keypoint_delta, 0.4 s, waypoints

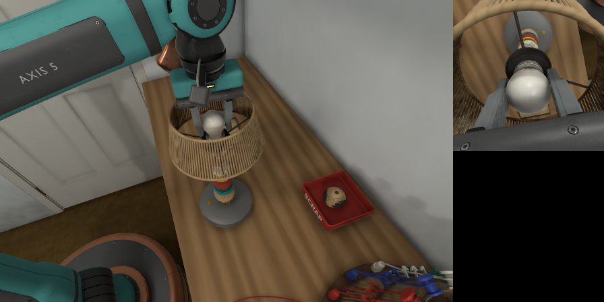R -48 321 341, 0 100 0, -98 0 -22, 45. Camera 1441, -6 76 65, 100 7 0

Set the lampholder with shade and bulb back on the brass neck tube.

R499510501496499498507500499
